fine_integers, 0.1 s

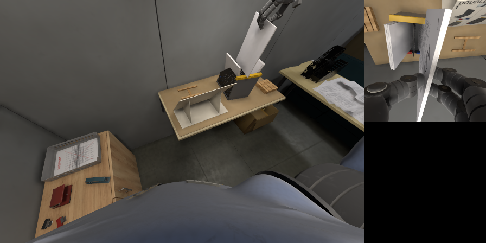R 907 -539 1467, 33 13 -94, -18 98 8, 0, tips 0 -11 174, 15 13 175, -15 10 176. Base. Head -5 56. Camera 126 -18 1730, 55 -4 -83, -9 -100 -1
90669,-53934,146668,-2414,27834,1518,0,0,-1084,17429,1517,1273,17496,-1517,968,17636,0,0,0,-879,9789

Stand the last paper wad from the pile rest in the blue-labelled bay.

96028,-53201,146432,-2946,27770,1350,0,0,1698,15738,1517,-410,16712,-1517,-1341,16435,-3,3,-7,-874,9787
